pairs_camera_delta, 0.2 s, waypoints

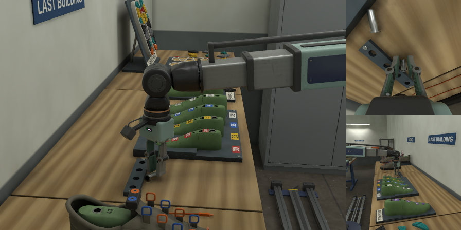R -42 133 1083, -2 95 33, 75 23 -62, 19. Camera 517, 2 -94 -34

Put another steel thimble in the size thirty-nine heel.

position x=+0 y=+10 z=+5 rotation rx=+0.0 ry=-0.2 rz=-0.2
